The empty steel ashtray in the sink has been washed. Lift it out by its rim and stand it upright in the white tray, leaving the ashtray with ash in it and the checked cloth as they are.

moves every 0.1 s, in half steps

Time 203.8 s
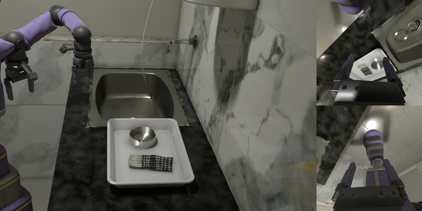C530 R394643500500600500440500420068e358604457 L436651551500600500560500580068e401601597

R497498500 L496498501500500500466
L504486515500508500500
R496500501 L516468535500520500500
L526456551500530500500
L529452558502534499500
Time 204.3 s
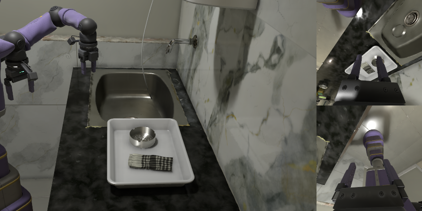C530 R394643500500600500440500420068e358604457 L441644560500600499573501569034e400602599

R496498498 L529450558502534499500
L531448557502534499500
L528452554502534499500
L524456549502530499500
L516468535502520499500
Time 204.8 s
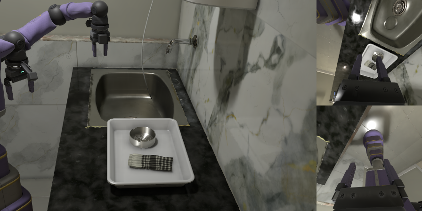C530 R394643500500600500440500420068e358604457 L449631574500600499590500545034e400600598

hold
L497496502502502499500
hold
hold
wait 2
L491498502
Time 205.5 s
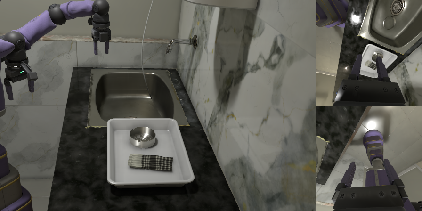C530 R394643500500600500440500420068e358604457 L450631575500600500590500543034e400600597

hold
hold
hold
R497502500 L494502499
R497510500e507518502 L494508499e505510496
R496520501e510534500 L494518499e506522495
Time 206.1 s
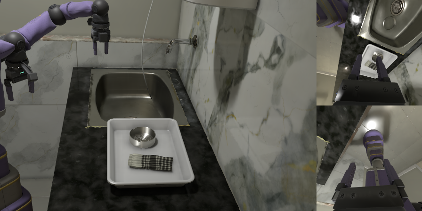C530 R394644500500600500440500420068e358606457 L449632575500600500590500543034e400601598

R497528500e510544500 L496530498e506536495
R497538500e510552500 L497538500e508546497
R496548498e510558497 L496546501e509552498
R496554498e510562497 L494554499e508556501
R496548501e510556497 L494548499e507552500
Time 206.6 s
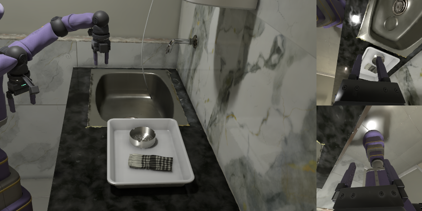C530 R394656499500600500440500420068e360621456 L449644575500600500590500543034e401615599

R496540501e510550500 L496540501e508544497
R497538500e509546498 L496538501e506542495
R497540500e509548498 L494540499e506544495
R497540500e509550498 L494540499501500502500e506546495
R496540498e509550498 L493542500e508546497
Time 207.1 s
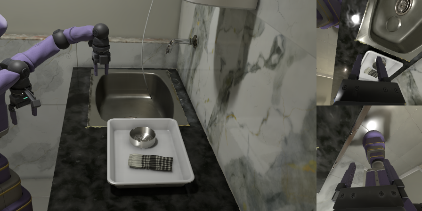C530 R394668500500600500440501420068e362634455 L449656575500600500590500543034e402628599

R494540499e509548498 L496542501e506546498
R496538501e510546500 L496536501e505542496
R497538500e510544500 L494536499e505542496
R497538500e510544500 L494538499e506544498
R496536501e510544500 L496536501e506542498
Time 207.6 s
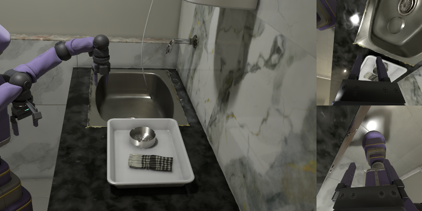C530 R394679499500600500440500420068e364647454 L449667575500600500590500543034e403641599

R496534501e510542500 L496534501e503540498
R497534500e509542498 L493536500e503540498
R497538500e510546500 L493538500e506546498
R496536501e510546500 L496536501e506544498
R496532501e510542500 L496532501499500498500e505538496
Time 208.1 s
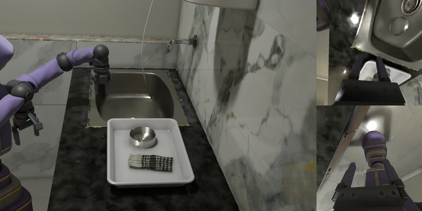C530 R394690500500600500440500420068e366659454 L449677575499600500590500543034e404654599

R497524500e508538501 L494522502e501530494
R496512498e508528501 L494512502
R496502501
hold
hold
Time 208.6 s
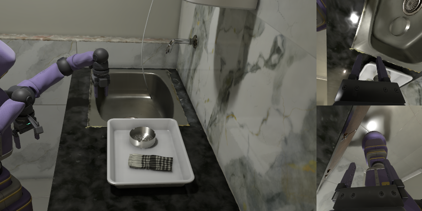C530 R394693500500600500440500420068e367664454 L449680575500600500590500543034e404658599

hold
hold
hold
L495500504
L497502510
L499506516500502497500e498504501
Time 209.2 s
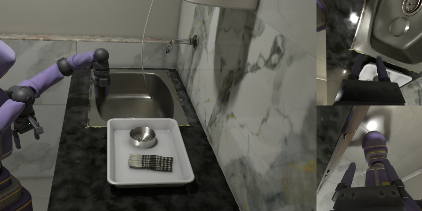C530 R394693500500600500440500420068e367664454 L450681577500600500591500542034e404659599

L501510522e495504504
L503512528502502496500e496506505
L505514534504502495500e498512507
L506520538502504496500e496516508
L507524540502506496500e496518508
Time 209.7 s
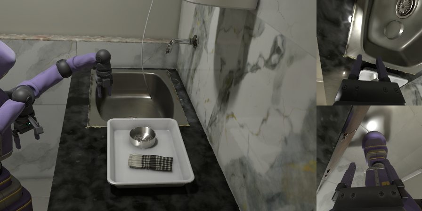C530 R394693500500600500440500420068e368664454 L452685585504600501592496540034e402662601

L506526541505508496500e496522508
L507530540508510497500e504528505
L509534538509514498500e507528502
L511536534509516498500e510528500
L513534530509518498500e509528498
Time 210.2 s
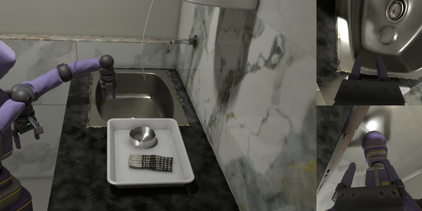C530 R394693500500600500440500420068e368664454 L456695596506600506596492528034e402668603

L513532528512520499500e515528496
L515530524514522499500e515524494
L517524520516524501500e520518490
L518518517518526501500e522514489
L519512516518526501500e519510488
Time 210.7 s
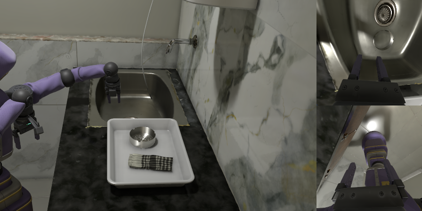C530 R394693500500600500440500420068e368664454 L462702602508598519600491504034e405674602

L518506517518524501500e517506490
L516502515520522500500e516506488
L516496515520522500500
L515492514518520501500
L512488513517516500500
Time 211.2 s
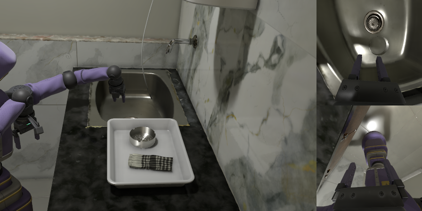C530 R394693500500600500440500420068e368665454 L467702607512593534598494482034e408675599

L511486514516514501500
L508488514514512502500
L504488512513510500500
L502490506509508498500e506494495
L500492503506504498500e506494495
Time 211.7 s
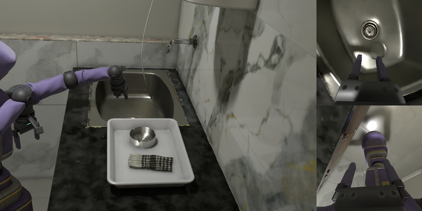C530 R394693500500600500440500420068e368664454 L470699610515589543596497472034e409674598

L497496502e508498494
Le508500494
L497498500500500500500
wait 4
L496498498
hold
hold
L500532500
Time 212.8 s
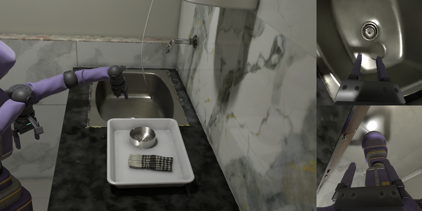C530 R394693500500600500440500420068e368664454 L470699610515589544596498471034e409674598

L504566502
L505584506
L505588506
L505582504
L504570502
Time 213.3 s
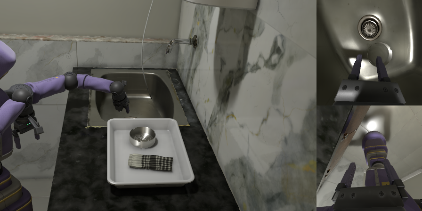C530 R394693500500600500440500420068e367664454 L472721611515589544596498472034e409676598

L501552502
L500534500
L497514500
hold
hold
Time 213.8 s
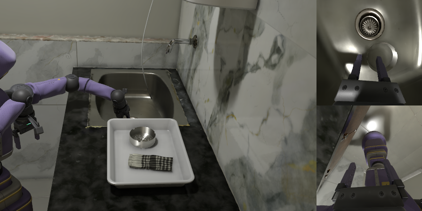C530 R394693500500600500440500420068e367664454 L473730612515589544596498472034e410678597

hold
L497498500
L497502500
L496528498
L496552498
L496560498
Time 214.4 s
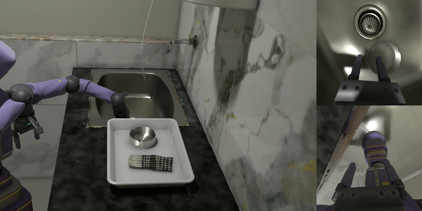C530 R394693500500600500440500420068e368664454 L473737611515589544596498472034e411679596

L496554498
L496542498
L496530498
L494516499
hold
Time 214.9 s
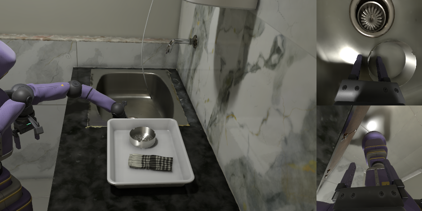C530 R394693500500600500440500420068e367664454 L473748611515589544596498472034e413683593

hold
hold
L497496500500500500466
hold
L496498498
hold
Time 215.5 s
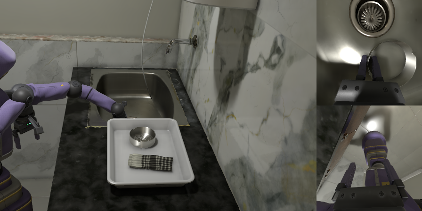C530 R394693500500600500440500420068e368664454 L473748611515589544596498472005e414683593

hold
hold
L494486499
L494464499
L497438500500502500500
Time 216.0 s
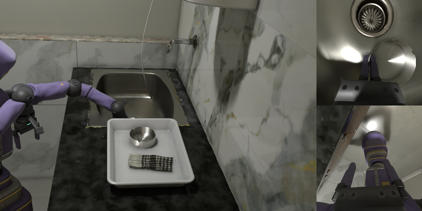C530 R394693500500600500440500420068e368664454 L473745611515589544596498471004e413682594

L497414500500506500500
L499402498502514499500
L500396497502524499500
L501394492500530497500
L501396484500532497500
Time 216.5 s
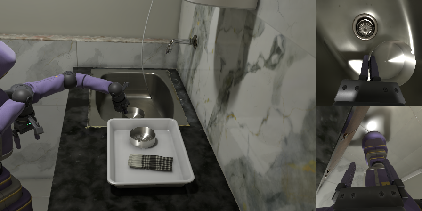C530 R394693500500600500440500420068e367664454 L474718610523588541589497455004e406675600

L504398472502530499500
L506404455502530499500
L509416438503532498500
L511428424502532496500
L511444412500532497500
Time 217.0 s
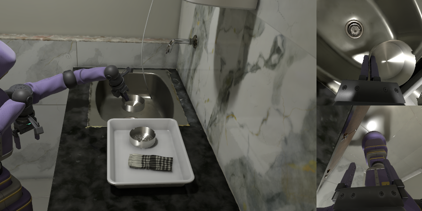C530 R394693500500600500440500420068e368664454 L476694597535587534572497431004e409674598

L513460400502532499500
L513474395502532499500
L513486395499530498500
L512494393499532498500
L511498394500532497500e531492454
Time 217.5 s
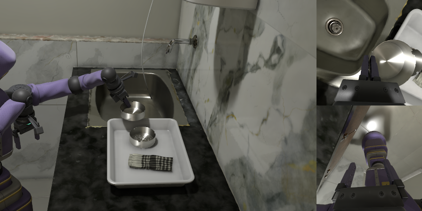C530 R394693500500600500440500420068e368664454 L480688568545587522549498413004e419675586

L512498393500532497500e528486451
L512496393500532497500e530494440
L511498392502532499500e528498434
L509500393500530500500
L511498394499530498500
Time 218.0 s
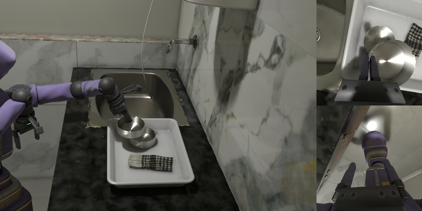C530 R394693500500600500440500420068e368664454 L485688539550586510521499402004e426672571

L511498394500532497500
L509498393500532497500
L509498393500532497500
L511500394500530497500
L510504397500530497500
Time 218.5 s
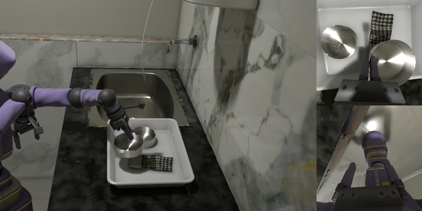C530 R394693500500600500440500420068e368664454 L489688509552585496491500400004e428670549

L507506412499524498500
L504508432499512498500
L500508460499504498500
L495508486
L494506502
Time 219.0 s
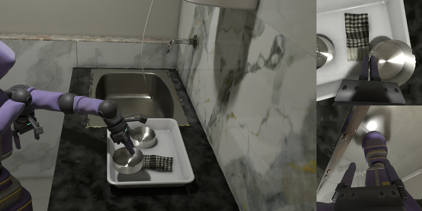C530 R394693500500600500440500420068e368664454 L491690493551585490480500402004e424666532

L494504505499500498500
L492504503
hold
hold
hold
hold
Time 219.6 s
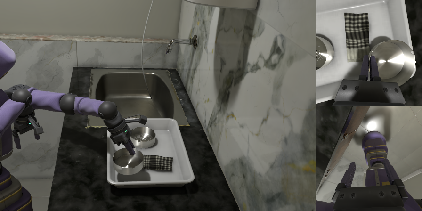C530 R394693500500600500440500420068e368664454 L491691493552585489480500402004e425667533

L496522498
L499544496
L499548496
L496542498
L493530500
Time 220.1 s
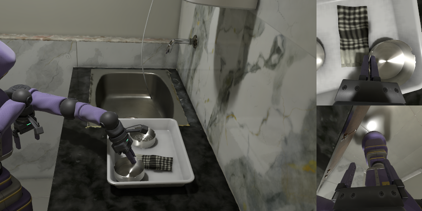C530 R394693500500600500440500420068e368664454 L493702492552585489480500402004e425672533

L494518502
L492508503
hold
L491502502
hold
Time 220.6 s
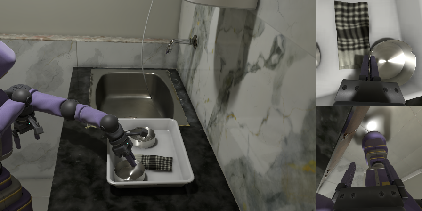C530 R394693500500600500440500420068e368664454 L493704492552585489480499402004e425674533

hold
L491502502502500499520
hold
hold
hold
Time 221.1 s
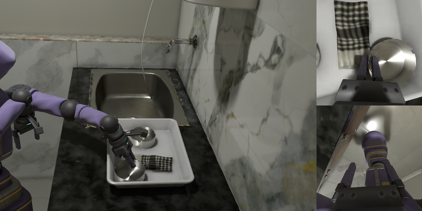C530 R394693500500600500440500420068e368664454 L493705492552585489480500402018e425674533

L492498503
R496498501
L491494504
L479478506
L468458507
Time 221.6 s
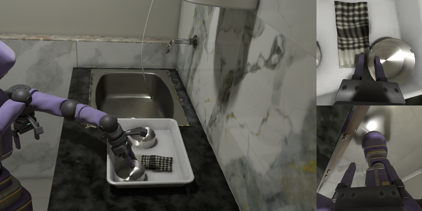C530 R394693500500600500440500420068e368664454 L491703492552585490480500402024e426674535

L458442511
L452430513
L454424515
L458426517
L462430516
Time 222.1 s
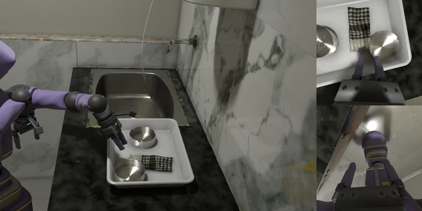C530 R394693500500600500440500420068e368664454 L481684495553584489480500402024e427669542

L468440514
L480464507
hold
L496498501
hold
hold
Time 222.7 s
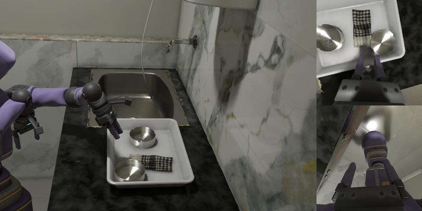C530 R394693500500600500440500420068e368664454 L477676497552585489480500402024e427665543

hold
hold
L494500502
hold
hold
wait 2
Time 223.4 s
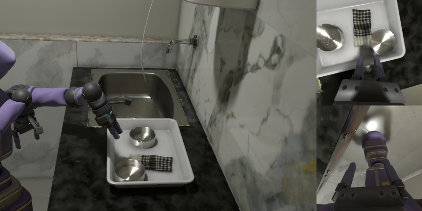C530 R394693500500600500440500420068e368664454 L477676497552585489480500402024e427665544

hold
hold
hold
hold
hold
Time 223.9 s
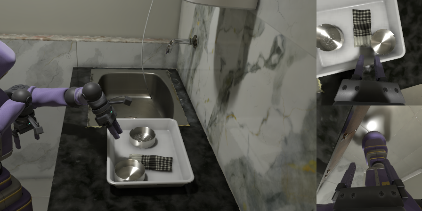C530 R394693500500600500440500420068e368664454 L477676497552585489480500402024e427665544

done
